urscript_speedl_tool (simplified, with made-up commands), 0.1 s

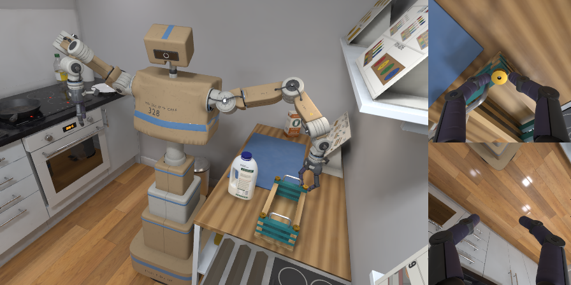R -558 506 1015, 0 100 0, 32 0 -95, 62, tips 0 -40 146, 0 39 147. L 477 709 884, 0 100 0, 44 0 -90, 27, tips 0 22 146, 0 -21 146. Base. Camera 837, 4 50 87, 100 -7 0

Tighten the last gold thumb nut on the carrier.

right: speedl(in_tool([0.000, 0.000, 0.000, 0.00, 0.00, 0.00]), a=5)
right: rq_move(130)
right: set_thumb([0.000, 0.000, 0.000])
right: set_index([0.000, 0.000, 0.000])
left: speedl(in_tool([0.000, 0.000, 0.000, 0.00, 0.00, 0.00]), a=5)
left: rq_move(217)
left: set_thumb([0.000, 0.000, 0.000])
left: set_index([0.000, 0.000, 0.000])
set_base([0.000, 0.000, 0.00])
